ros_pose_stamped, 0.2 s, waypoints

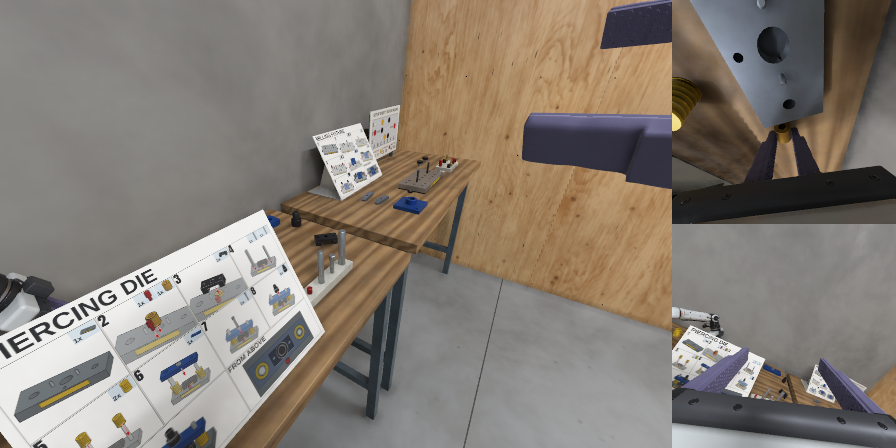R 371 -129 1395, 67 74 -7, 69 -59 42, 128. L 569 573 908, 48 -27 -84, 57 82 6, 27. Base. Head 5 28. Camera 161 9 1398, 88 8 -47, 9 -100 0
right_pose: {position: {x: 0.3707, y: -0.1288, z: 1.3952}, orientation: {x: -0.591, y: -0.433, z: -0.668, w: 0.135}}
right_gripper: {position: 0.1280}
left_pose: {position: {x: 0.5686, y: 0.5731, z: 0.9080}, orientation: {x: 0.296, y: 0.911, z: -0.056, w: 0.281}}
left_gripper: {position: 0.0268}
base: {forward: 0.0000, left: 0.0000, turn_left: 0.000}
head: {pan: 0.092, tilt: 0.490}

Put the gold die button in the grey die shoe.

right_pose: {position: {x: 0.3705, y: -0.1291, z: 1.3953}, orientation: {x: -0.590, y: -0.433, z: -0.668, w: 0.135}}
left_pose: {position: {x: 0.5734, y: 0.5550, z: 0.9113}, orientation: {x: 0.291, y: 0.913, z: -0.072, w: 0.276}}
left_gripper: {position: 0.0002}
base: {forward: -0.0001, left: -0.0001, turn_left: 0.000}
